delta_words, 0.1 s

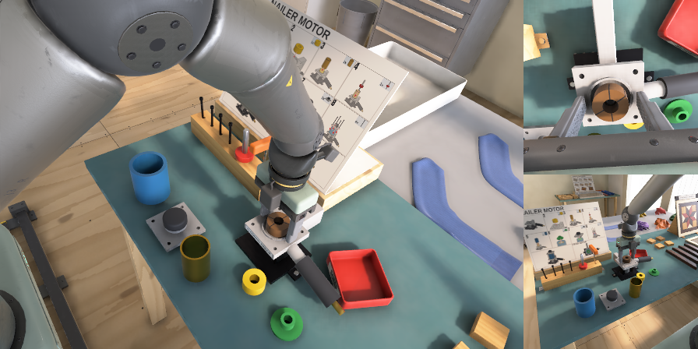R 84 561 432, 0 100 0, 62 0 -78, 66. Camera 1474, 7 71 70, 100 -9 0

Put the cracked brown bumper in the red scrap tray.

R tipaway 0 close 40
